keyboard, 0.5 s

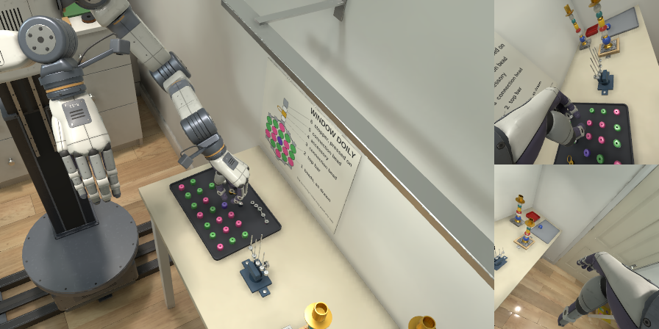R -216 601 523, 0 100 0, 47 0 -88, 96, tips 15 -12 123, 21 106 124, 4 106 125, -13 107 122, -28 104 102. L 9 965 751, -3 100 -7, -91 0 41, 3, tips 16 -32 122, 16 -57 123, 6 -43 73, -10 -40 65, -21 -39 59. Camera 1095, 4 74 67, 100 -6 0

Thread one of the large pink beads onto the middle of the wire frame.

L> a4 f69 s15 k1 q5 j1 z9 thumb -2 17 6 index -2 -18 7 middle 0 0 2 ring 0 0 1 little 0 0 2
